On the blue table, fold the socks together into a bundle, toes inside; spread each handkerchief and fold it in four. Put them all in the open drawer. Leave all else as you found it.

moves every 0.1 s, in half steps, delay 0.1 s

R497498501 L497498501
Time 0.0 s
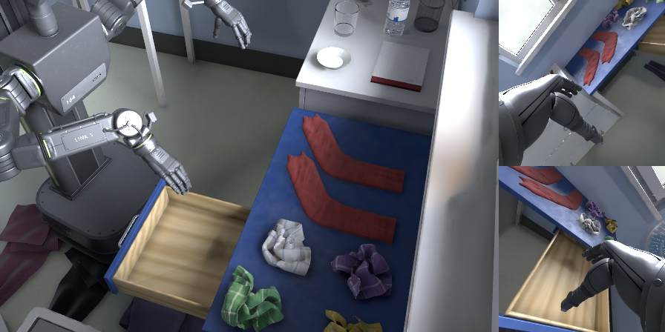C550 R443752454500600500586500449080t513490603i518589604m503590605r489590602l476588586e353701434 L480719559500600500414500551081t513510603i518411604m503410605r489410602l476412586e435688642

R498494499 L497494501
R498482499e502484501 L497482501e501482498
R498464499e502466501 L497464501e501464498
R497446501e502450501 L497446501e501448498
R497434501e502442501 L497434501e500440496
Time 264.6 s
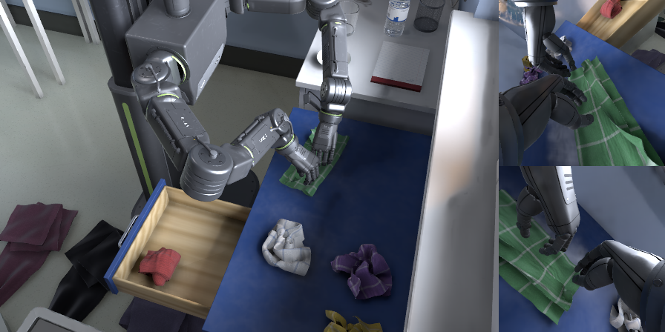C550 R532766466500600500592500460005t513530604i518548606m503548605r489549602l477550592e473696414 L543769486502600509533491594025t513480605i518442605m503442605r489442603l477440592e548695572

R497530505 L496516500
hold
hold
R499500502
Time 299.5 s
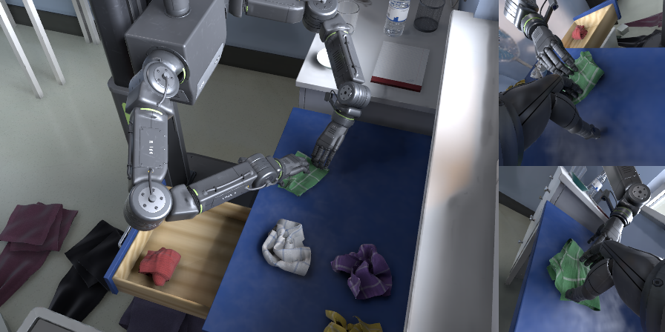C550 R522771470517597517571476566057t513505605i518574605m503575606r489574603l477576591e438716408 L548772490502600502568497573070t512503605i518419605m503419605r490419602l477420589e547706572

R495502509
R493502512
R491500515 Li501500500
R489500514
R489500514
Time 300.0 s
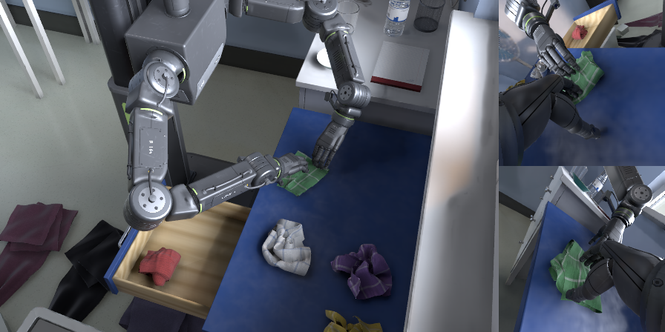C550 R521771472517597517571476566057t512505605i518574605m503575606r489574603l477576591e438716409 L548772490502600502568497573071t512503605i517419605m503419606r490419602l477420589e547706572

R489500514t501499500 Lm500499500
R491500515
R491500515
R490500517t502499500
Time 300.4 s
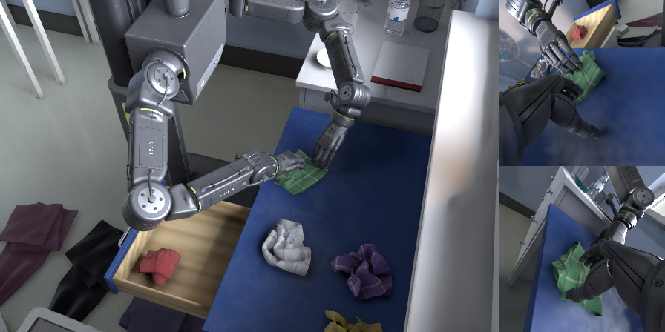C550 R520771474517597517571476566057t512505605i518574605m503575606r489574603l477576591e438717409 L548772490502600502568497573071t512503605i518419605m503419605r490419602l477420589e547706572

R492500514
hold
R497500505
hold
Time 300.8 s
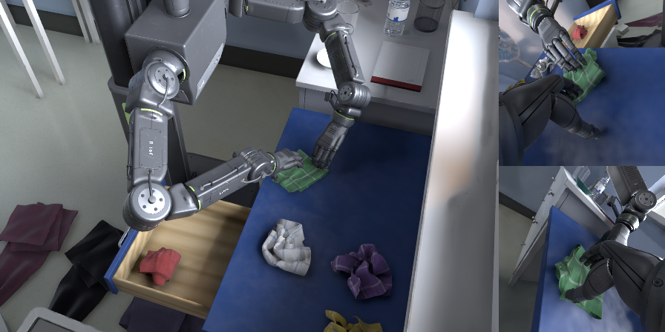C550 R518771476517597517571476566057t513504605i518574605m503575606r489574603l477576591e438717409 L548772490502600502568497573071t512503605i518419605m503419605r490419602l477420589e547706572

hold
hold
R499490502t500502500i500497500m500497500r500498500l500497500 L500488504t500498500i500502500m500503501r500504500l500508502
R499478502t500508500i500492500m500492500r500492500l500492500 L501470506t500492500i500508500m500509500r500509500l500515502
R501468503t500512500i500488500m500488500r500489500l500488500 L506446513501498498500t500489500i500512500m500512500r500513500l500516502
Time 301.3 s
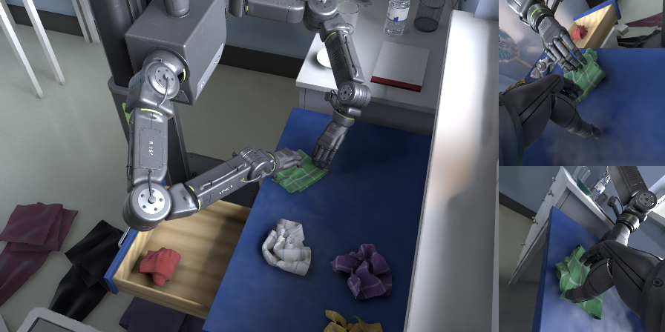C550 R518770476517597517571476566055t513505605i518573605m503573606r489574603l477574592e437717409 L548772490502600502568497573069t513502605i518420605m503420605r490420602l477424591e547706572

R502466504498500499500t500512500i500489500m500488500r500489500l500490500 L515430521500496500500t500489500i500512500m500512500r500513500l500507501
R506470506496498502500t500503500i500498500m500499500r500494500l500496500 L531432531499490502500t500489500i500512500m500512500r500512500l500505500
R514476508495498504500t500509499i500495499m500497499r500494499l500496500 L548442541499486502500t500490500i500505500m500505500r500505500l500502500
R519482512495496504500t500502500i500498500r500498499l500499500 L559452546499482502500t500495500i500505500m500505500r500505500e503474542
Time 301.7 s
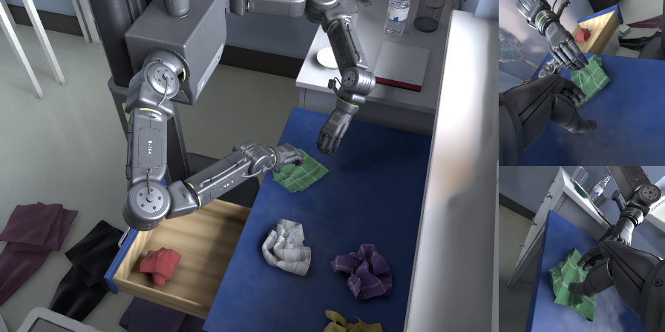C550 R519765476517597516571477566035t513516605i518563605m503563606r489562603l477563592e438716408 L551761493502600502566497575041t513488605i518435606m503435605r490436602l477436592e548701576

R521488511494496506500t500503499r500499500 L566458550499480502500t500497500i500503500m500503500e501478545
R525490513492496505500t501510498i500493499m500495499 L567462551499478502500i500502500m500501500e499478544
R527492514491496506500t500502500i500499500m500500501 L567462551499478502500t501492498i500505499m500503499
R532494517491494506500t500509499i500496499m500498500 L564458549497478501500t500497500i500502500m500501500
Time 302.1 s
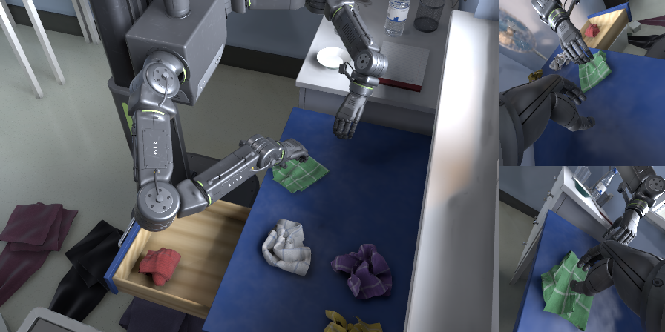C550 R523763478513598513570482569022t513523603i518557605m503559605r489561602l477562592e443717409 L562755501501600502557498582033t513484605i518438605m503438605r490439602l477437592e549697584

R535498519490494508500t499494502i500503501m500501501 L561452547497476501500t501491498i500506499m500504499
R546502524489492510500t499495501 L555444544500476500500t499502500i500499500m500500501
R555506529489490510500m500501500 L551438539500476500500t500502500i500498500
R560516532489488510500t500497500 L546438536500478500500m500499500
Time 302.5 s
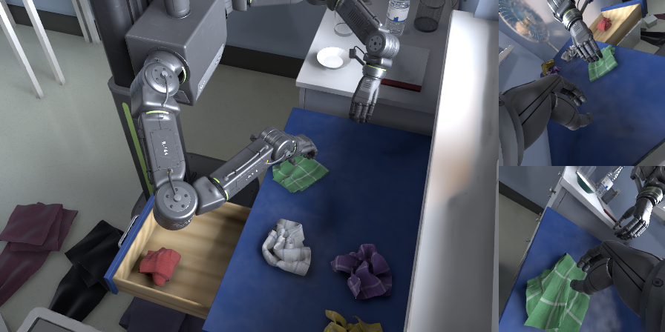C550 R529763481508599508568489572026t512520605i518559606m503560605r489561602l477562592e452720411 L572747508500600501545499589025t513479604i518442605m503440605r490439602l477437592e548694590

R560526532489490507500i500501500 L542442531500482500500e496470514
R544534525492494505500 L529458522500488500500
R524534515
R509526505 L504490505
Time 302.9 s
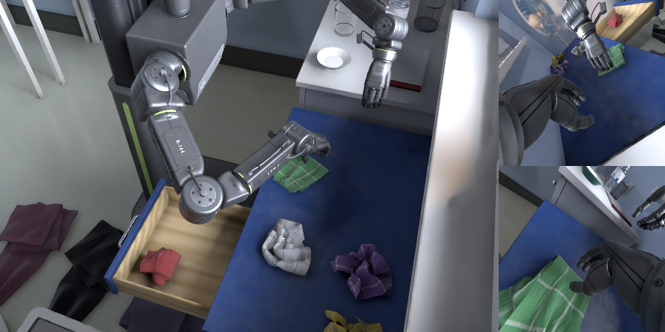C550 R538768485503600503565496576029t512519605i518560606m503560605r489561602l477562592e465724417 L579738513500600501537499593029t513481604i518440605m503440605r490439602l477437592e548689593

hold
hold
hold
hold
R497506501499500502500
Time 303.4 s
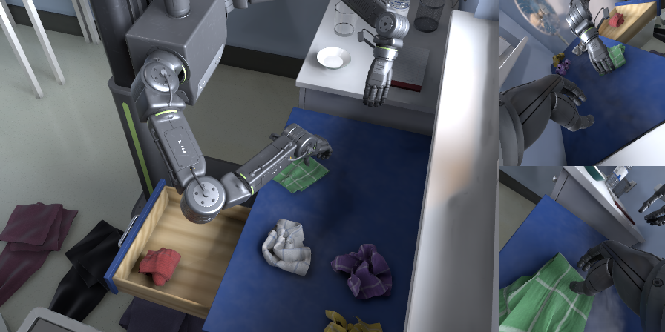C550 R539770485503600503565496576029t513519605i518560606m503560605r489561602l477562592e467725418 L580738513500600501536499593029t513481604i518440605m503440605r490439602l477437592e547689593

R497512501
hold
R499506502
hold
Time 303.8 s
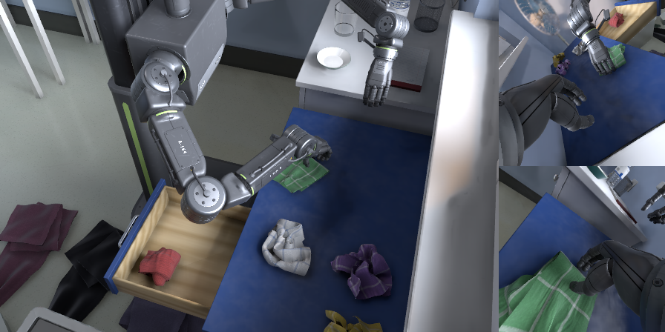C550 R539772485502600502565497576029t513519605i518560606m503560605r489561602l477562592e467726418 L580738513500600501536499593029t513481604i518440605m503440605r490439602l477437592e547689593

hold
R497500501
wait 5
R497500501
R497502501
R497504501
R497506501
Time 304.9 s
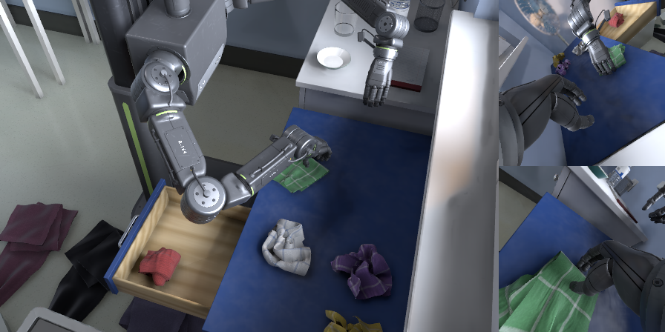C550 R538772485502600502565497576029t513519605i518560606m503560605r489561602l477562592e467726418 L580738513500600501536499593029t513481604i518440605m503440605r490439602l477437592e547689593

R497506501
hold
hold
Rt501499500
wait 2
Rt501504500i500494500m500495500r500494500l500495500
hold
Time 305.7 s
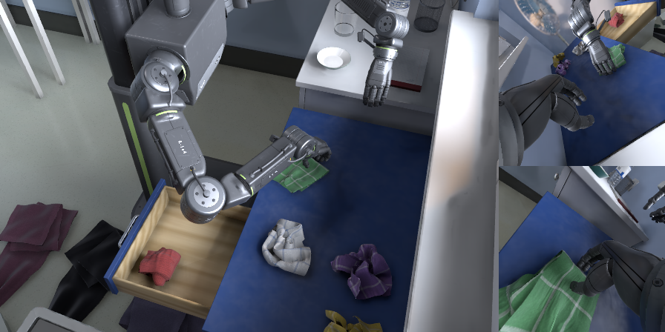C550 R538773485502600502565497576028t512519604i518560606m503560605r489561602l477562592e467726418 L579738513500600501536499593029t513481604i518440605m503440605r490439602l477437592e547689593

R498504499i500494499m500495500r500494500l500495500
Rt500504500i500494499m500495500r500494500l500495500
Ri500494500m500495500r500494500l500495500
R499502502t500504500i500496500m500495500r500494500l500494500
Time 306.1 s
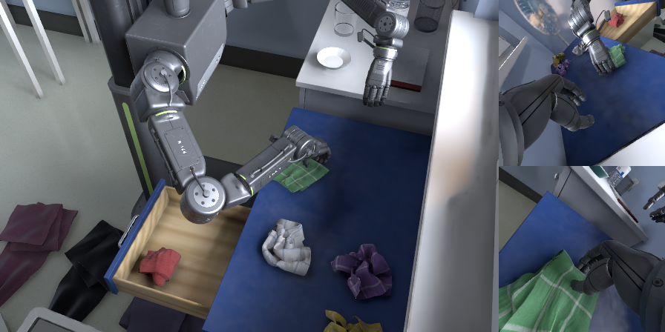C550 R538773485502600502565497576019t512522604i518553605m503555605r489554603l476556592e466726418 L579738513500600501536499593029t513481604i518440605m503440605r490439602l477437592e547689593

Rt500504500i500496500m500495500r500494500l501494500
R499504502t500505500i500494500m500495500r500494500l501494500
Rt500505500m500494500r500494499l500494500
Rt500506500i500493500m500494500r500494499l500495500
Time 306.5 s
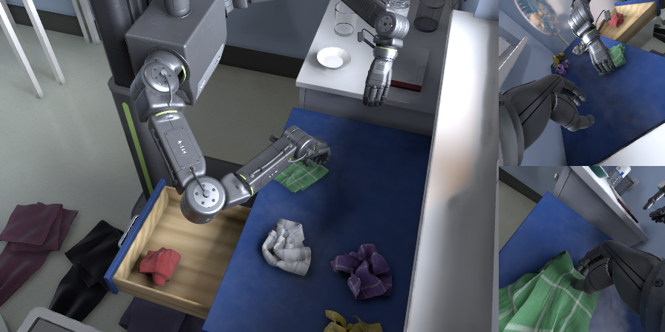C550 R538773485502600502565497576013t512523605i518549606m503550606r489546603l477549592e467726418 L580738513500600501536499593029t513481604i518440605m503440605r490439602l477437592e547689593

Rt500502500i500492499m500493500r500494500l500494500
R498504499i500492498m500493499l500494500
R498504499i499493498m500492499
Rt501509498i499496499m500497498
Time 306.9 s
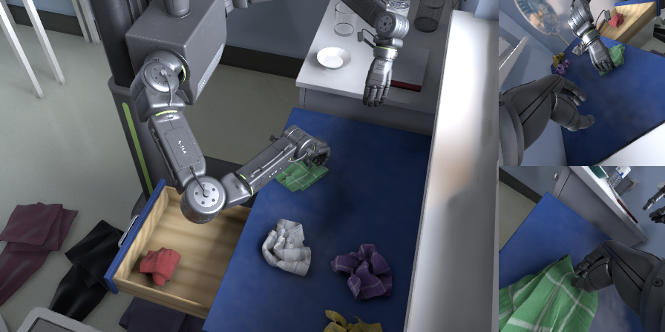C550 R538772485502600502565497576007t512524605i518543606m503544607r489540603l476542592e467726418 L580738513500600501536499593029t513481604i518440605m503440605r490439602l477437592e547689593

Rt501518495i499493497m501496497
Rt502525491i499490495m501495496
Rt503524491i499490495m501494497
hold
